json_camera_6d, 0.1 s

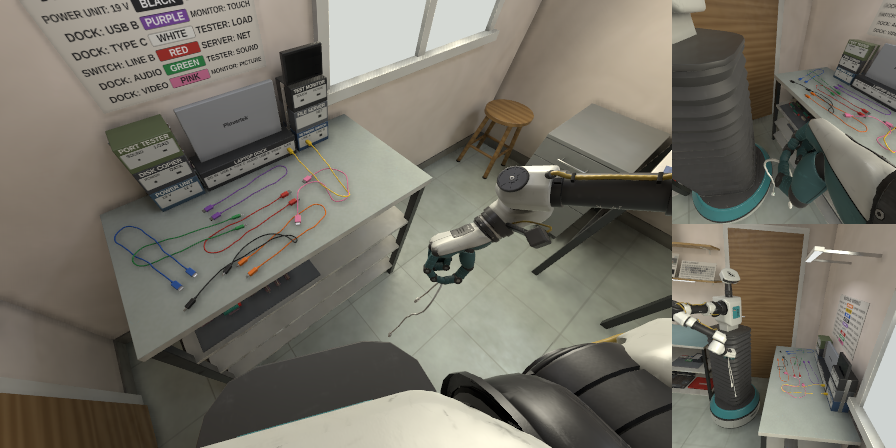R 219 125 555, -10 90 42, -98 -16 12, 0, tips 17 39 107, 20 48 107, 7 44 63, -10 43 56, -22 42 51. Base. Head -13 52. Camera 1490, 0 -60 -80
{"arm": {"position": [0.219, 0.125, 0.555], "rotation": [-0.175, 0.400, -0.900, -0.980, -0.162, 0.119], "gripper": 0.000, "thumb": [0.017, 0.039, 0.107], "index": [0.020, 0.048, 0.107], "middle": [0.007, 0.044, 0.063], "ring": [-0.010, 0.043, 0.056], "little": [-0.022, 0.042, 0.051]}, "base": [0.000, 0.000, 0.000], "head": [-0.222, 0.915]}

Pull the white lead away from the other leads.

{"arm": {"position": [0.219, 0.125, 0.555], "rotation": [-0.176, 0.400, -0.899, -0.979, -0.162, 0.119], "gripper": 0.000, "thumb": [0.021, 0.060, 0.091], "index": [0.025, 0.029, 0.091], "middle": [0.007, 0.045, 0.063], "ring": [-0.011, 0.044, 0.056], "little": [-0.022, 0.042, 0.051]}, "base": [0.000, 0.000, 0.000], "head": [-0.223, 0.914]}
